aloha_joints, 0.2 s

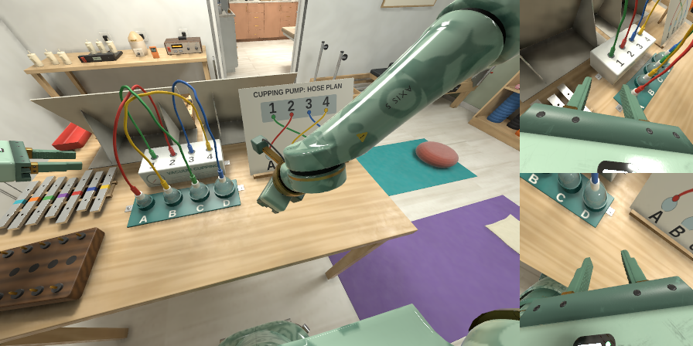R joints 142 24 -134 139 -134 55 61, 430 -95 153, 44 17 -88, 69 -69 21, 50. L joints 90 68 -81 71 -63 67 -87, 626 396 184, 47 -66 -59, -82 -58 -1, 50. Torso joints 239. Base. Camera 186 -17 510, 65 -15 -75, -22 -97 0
[1.565, 1.180, -1.413, 1.238, -1.097, 1.164, -1.521, 0.46, 2.471, 0.418, -2.342, 2.421, -2.338, 0.966, 1.062, 0.46, 0.239, 0.000, 0.000, 0.000]

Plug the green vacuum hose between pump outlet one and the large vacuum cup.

done
